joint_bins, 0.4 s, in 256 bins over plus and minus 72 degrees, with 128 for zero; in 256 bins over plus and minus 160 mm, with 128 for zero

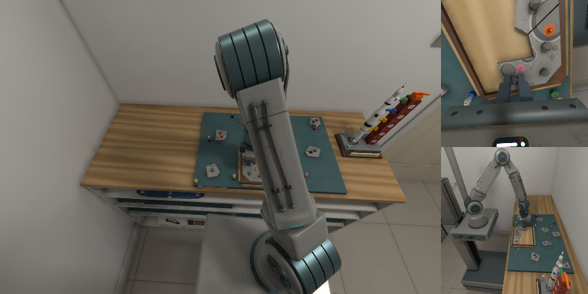R joints -36 38 -28 130 48 22 65, 430 81 46, 0 0 -100, -99 12 0, 13. Torso joints 535. Base. Camera -5 157 756, 57 6 -82, 10 -99 0

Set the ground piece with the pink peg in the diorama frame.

128 128 128 128 128 128 128 56 128 128 128 128
